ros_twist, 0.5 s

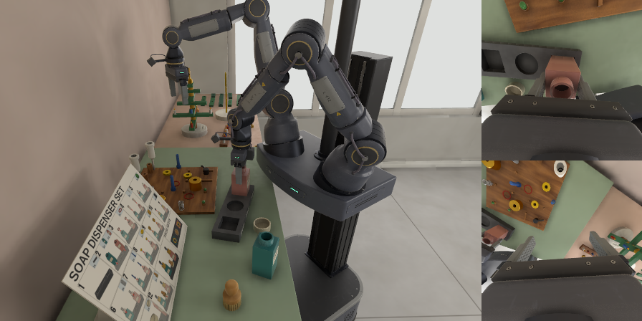R 367 -436 306, 0 0 -100, 0 -100 0, 110. L 294 -97 96, 0 0 -100, -70 -71 -1, 56. Base. Camera 768 644 672, -47 -73 -50, -84 54 0

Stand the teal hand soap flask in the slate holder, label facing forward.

right_twist: {linear: {x: 0.000, y: 0.000, z: 0.000}, angular: {x: 0.00, y: 0.00, z: 0.00}}
right_gripper: {position: 0.110}
left_twist: {linear: {x: -0.001, y: -0.001, z: 0.007}, angular: {x: 0.00, y: 0.00, z: 0.00}}
left_gripper: {position: 0.071}
cmd_vel: {linear: {x: 0.000, y: 0.000}, angular: {z: 0.000}}
